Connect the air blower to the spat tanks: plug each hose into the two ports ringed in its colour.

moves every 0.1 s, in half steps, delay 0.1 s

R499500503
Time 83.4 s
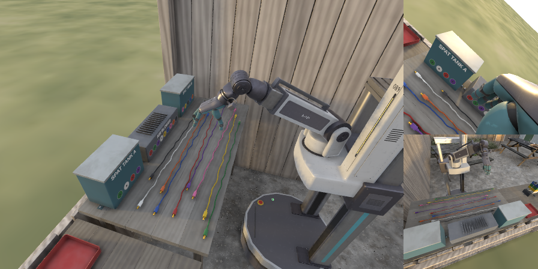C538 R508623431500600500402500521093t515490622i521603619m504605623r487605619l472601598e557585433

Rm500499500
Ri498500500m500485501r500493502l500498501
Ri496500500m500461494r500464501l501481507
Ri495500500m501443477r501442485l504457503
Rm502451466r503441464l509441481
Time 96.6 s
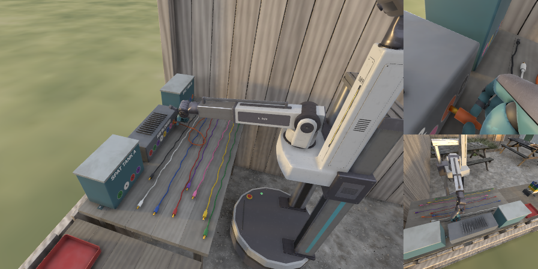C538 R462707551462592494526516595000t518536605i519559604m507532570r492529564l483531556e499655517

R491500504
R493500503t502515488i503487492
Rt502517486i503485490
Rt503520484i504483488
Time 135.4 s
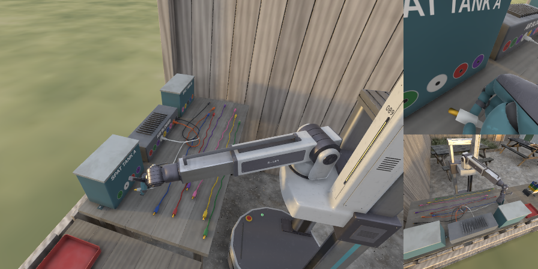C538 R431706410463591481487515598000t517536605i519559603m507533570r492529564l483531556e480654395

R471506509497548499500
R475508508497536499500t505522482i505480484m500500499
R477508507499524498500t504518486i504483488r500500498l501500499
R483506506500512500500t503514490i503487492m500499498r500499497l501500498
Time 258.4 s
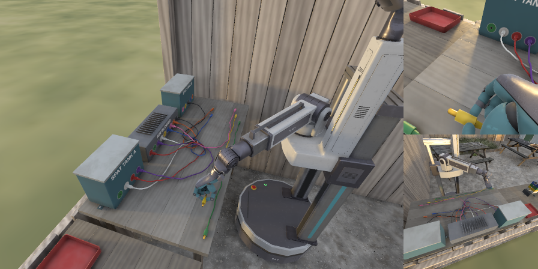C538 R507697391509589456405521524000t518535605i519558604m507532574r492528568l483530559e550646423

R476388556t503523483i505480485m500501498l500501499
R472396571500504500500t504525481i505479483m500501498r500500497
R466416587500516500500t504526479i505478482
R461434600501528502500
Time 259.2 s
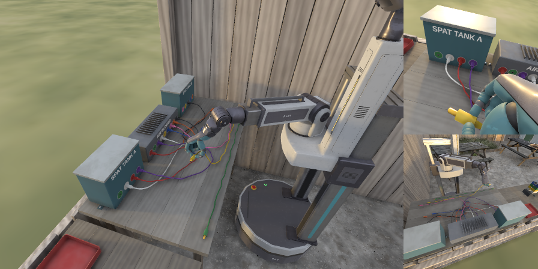C538 R493663427496590456415520548000t518536605i519558603m507532570r492528564l483531556e544618446

R454502622503544501500
R454502622503546501500
R453502624503548501500
R453502624503548501500
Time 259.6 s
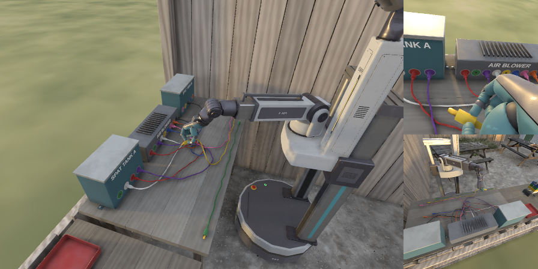C538 R483663452482590460435520573000t518536605i519558603m507532570r492528564l483531556e538618459

R454502622503546501500
R454504622504548500500
R455512619504548498500
R455524619502548499500
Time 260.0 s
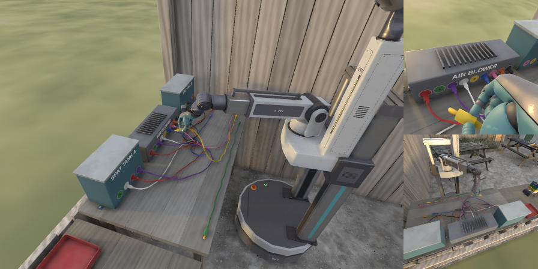C538 R474663477470590469462519591000t518536605i519558603m507532570r492528564l483531556e528618470

R455542614503546501500
R458560604504544500500t503525477i505478483
R465584590504544498500
R472600575502542499500
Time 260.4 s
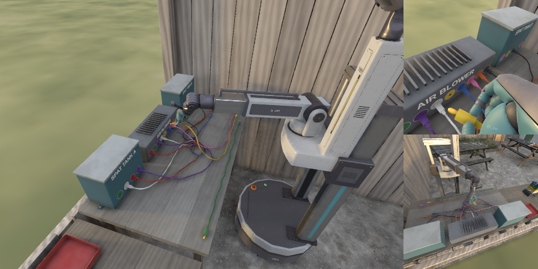C538 R465672500463591481493518598000t518536605i519558603m507532570r492528564l483531556e515624482

R474612561502540499500
R474614552502538499500
R473604541502530499500
R474586534502522499500
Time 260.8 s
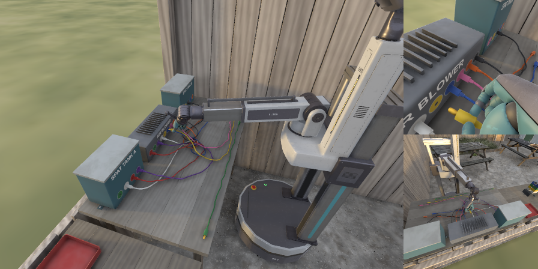C538 R459695512459591492520517596000t518536605i519558603m507532570r492528564l483531556e503643488

R476564525502514499500
R478542515
R488522508
Rt503522480i504481486m500500499r500500498
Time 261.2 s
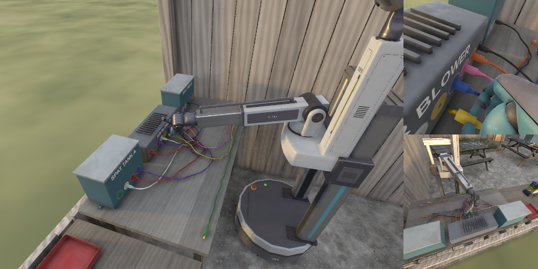C538 R454707517459591497529516594000t518536605i519558603m507532570r492528564l483531556e495655490

Rt502518484i503484490m500499498r500500497l500500498
R500500500t501514488i502488494
Rt501512489i502489495m500500499l501500500
Ri501488493r499500500
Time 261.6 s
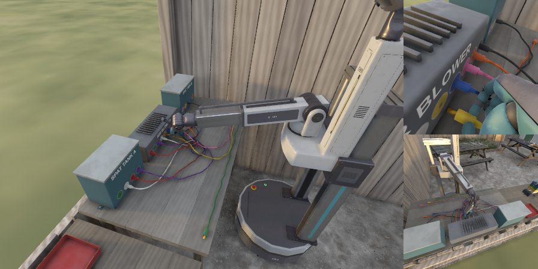C538 R455708517459591497528516595000t518536605i521559605m507532568r493528562l483531554e495656490

hold
R500500500
Rm500501501r500501500l500500502
hold
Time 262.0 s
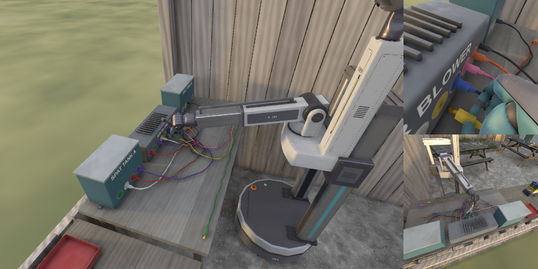C538 R455708517459591497528516595000t519536604i518560605m507532569r492528563l483531555e495656490

hold
R496498502
R495498503500498504500
R493498503501496506500
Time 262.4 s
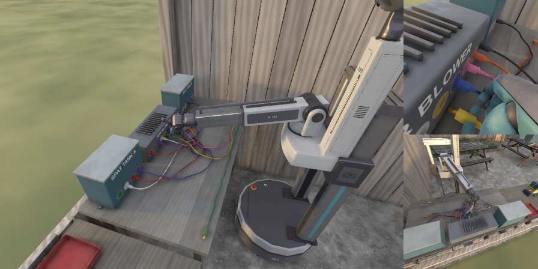C538 R454708517459591497528516595000t519536604i519560605m507533570r492529564l483531556e494656490

R491496504501496506500
R491496504501496506500
R491498504t500512491
R491500504
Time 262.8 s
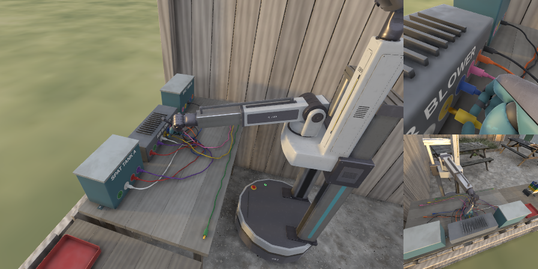C538 R452707517455589496525517595000t519536604i519560605m507533570r492529564l483531556e495656491

R489500505
R489500505
R490500507
R491502504t501513490i503486491
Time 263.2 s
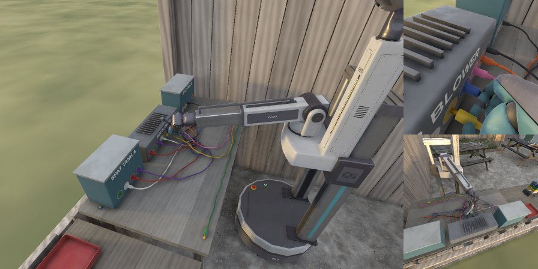C538 R450707518455589496525517595000t518535604i519559604m507533570r492529564l483531556e494656491

R493502503t502516488i504484489
Rt502519486i504482488
R495500503t503521484i505481487
Rt503523481i505479484
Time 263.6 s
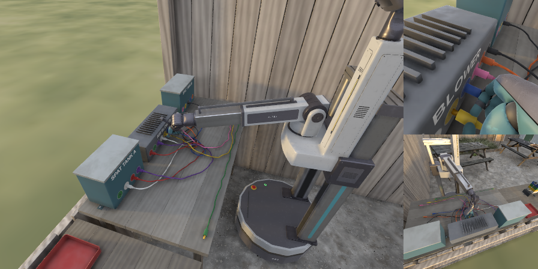C538 R450707518455589496525517595000t517536605i519559603m507533570r492529564l483531556e493656491

Rt504525478i506478482
hold
R488502503501500502500
R478504506502502504500
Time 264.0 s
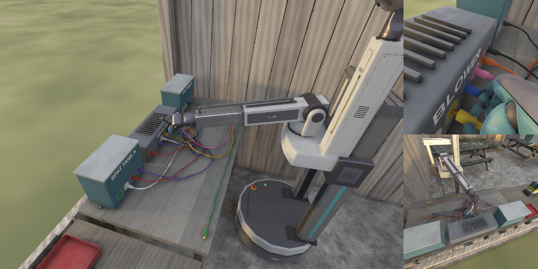C538 R450707518454589496525517595000t517536605i519559603m507533570r492529564l483531556e493656491

R471504505
R469502504t504524480i506477481
R468502502
hold
